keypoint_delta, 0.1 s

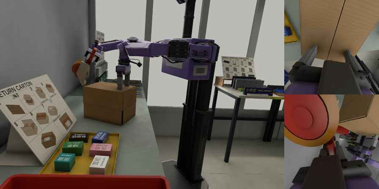R -340 118 1228, -2 38 -92, 88 45 16, 26. L -96 233 1065, 0 100 0, 30 0 96, 94. Base. Camera 438, 1 25 97, 100 -5 0

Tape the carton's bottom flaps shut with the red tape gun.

R519506461469460502455443479 L498508499500500500502500500
